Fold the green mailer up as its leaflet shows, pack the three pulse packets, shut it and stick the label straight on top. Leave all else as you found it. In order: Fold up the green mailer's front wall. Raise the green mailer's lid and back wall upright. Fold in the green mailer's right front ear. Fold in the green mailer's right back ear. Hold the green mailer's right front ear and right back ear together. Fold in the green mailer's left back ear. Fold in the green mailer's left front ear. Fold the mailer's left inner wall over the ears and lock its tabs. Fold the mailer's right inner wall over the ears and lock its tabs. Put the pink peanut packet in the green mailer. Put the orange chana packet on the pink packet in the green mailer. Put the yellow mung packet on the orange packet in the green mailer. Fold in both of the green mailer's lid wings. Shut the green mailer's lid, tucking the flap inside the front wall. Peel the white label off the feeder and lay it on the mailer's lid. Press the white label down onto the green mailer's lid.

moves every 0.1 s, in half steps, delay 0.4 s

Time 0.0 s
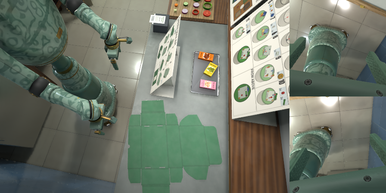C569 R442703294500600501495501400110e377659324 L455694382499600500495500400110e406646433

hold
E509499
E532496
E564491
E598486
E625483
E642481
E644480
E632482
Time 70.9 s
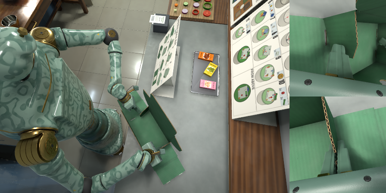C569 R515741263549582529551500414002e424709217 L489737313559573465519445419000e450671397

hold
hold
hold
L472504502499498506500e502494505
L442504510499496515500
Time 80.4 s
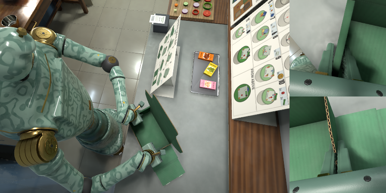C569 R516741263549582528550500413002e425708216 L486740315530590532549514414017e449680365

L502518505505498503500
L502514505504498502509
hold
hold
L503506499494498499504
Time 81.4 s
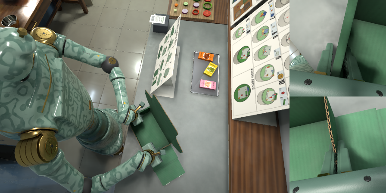C569 R516741263549582528550500413002e424708216 L486743315530592527550509414028e448682368

hold
L502502501500500500470
hold
hold
hold
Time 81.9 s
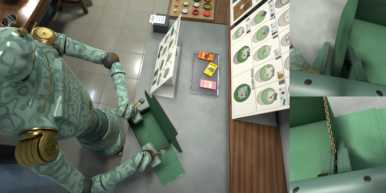C569 R516741263549582528550500413002e424708216 L486741314530594517550500413031e448683373

hold
L501504498
L501506498
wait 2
R475512532501504498500 L490502529499506502500
R454508558501510498500 L480498559499512502500
R443508572501512498500 L474498576499514502500
R442508574501512498500 L474498576499514502500
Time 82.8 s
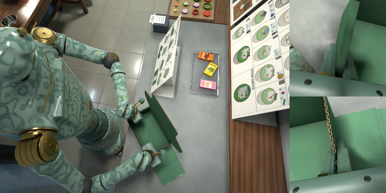C569 R516741263549582528550500413002e425708216 L486741314530594517550500413009e448683373

R443512570501512498500 L475502570499514502500
R446516565501512498500 L477506565499512502500
R463516544 L484508541499508502500
hold
hold
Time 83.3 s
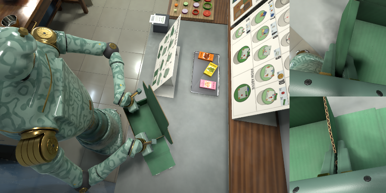C569 R504741277552583522539500408002e417716226 L480741332532594514538500408009e445684395

hold
R496516509502500496528
hold
hold
R498514504500500496500
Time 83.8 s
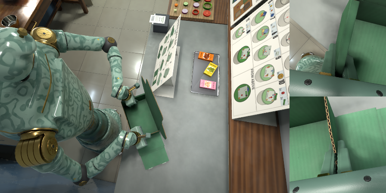C569 R499741282553583520536500407002e415718230 L478741338532594512535500406009e443683400

R486492497
R465454490
R447420481
R442406478e476500495
R461430474504498506496
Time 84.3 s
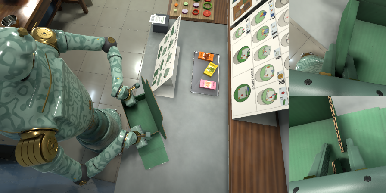C569 R498741283552583521537500407030e414718230 L478741338532594512535500406009e443684400

R495472469510496520500
R521500466516494530493
R528508465519492534500
R529508463520492532495
R529508463520492532500
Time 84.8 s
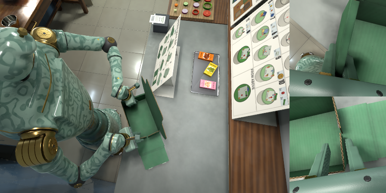C569 R488724276548584524538505408026e412717227 L478741338532594512535500406009e443683400

R529506463519492534496
R529506463517492533500
R527506462518492531496e549468482
R527504462520492532500
R528504465520492532500
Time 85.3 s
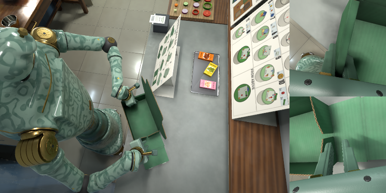C569 R496726267519588543539533414012e425709217 L478741338532594512535500406009e443683400

R529504463518492531500
R529506459516492530493
R531510450515494528500 L500508500497500501500
R532520438511496519500 L499508502496500500500
R534532421e548470521 L499508502492500498500
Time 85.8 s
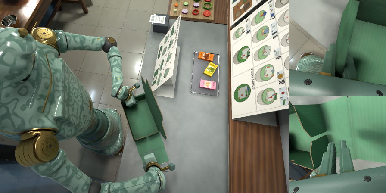C569 R502728258492582557533556424007e436701214 L478741338532594512535500406009e443683400

R526544428e541482526 L499508502488500497500
R515554456 L498506504480500495500
R500542500496500500500 L498506504480500495500
R484514541494500499500
R478478558488500497500 L499508502499498502500
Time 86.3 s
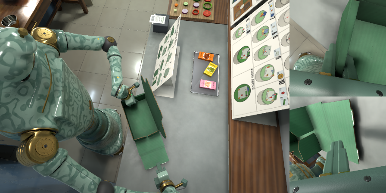C569 R511734240476572565526569432000e453689217 L478741338534594508535495406009e441684403

R480444550485500495500
R482430547 L500508500505498503500
R479438552504500502500 L501508498507498504500
R478454558517500506510 L501508498511498505500
R476472564528500511500e493516510 L501508498513500506500
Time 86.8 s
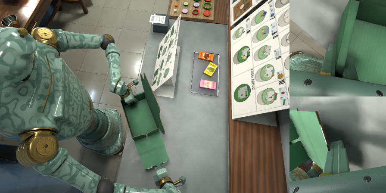C569 R509733247478578559527563427000e448693215 L478741338536593501534488407009e439685407

R471488577531502510523e485534522 L500508496509498504500
R469494587525506503500e472544526 L499508497503500504500
R468504589517510497527e460554532 L501508498499500502500
R467520586511512492500e451562541
R476524568506512492500
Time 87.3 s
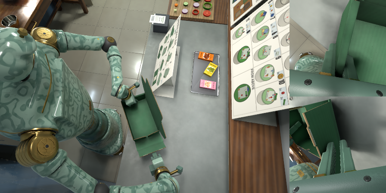C569 R503722262475567570524574437033e445695214 L478741338532594512535500406009e443684401

R489514532
hold
hold
R500516513495506491500
R500530522487514480493
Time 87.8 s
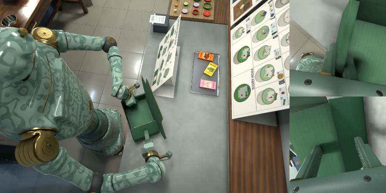C569 R496725280484562577522578442060e436707222 L478741338532594512535500406009e443684401

R504532520480516477500
R507526508476514477491
R511520501473510478500e478518523
R508518502473508478490
R511514501471508477500
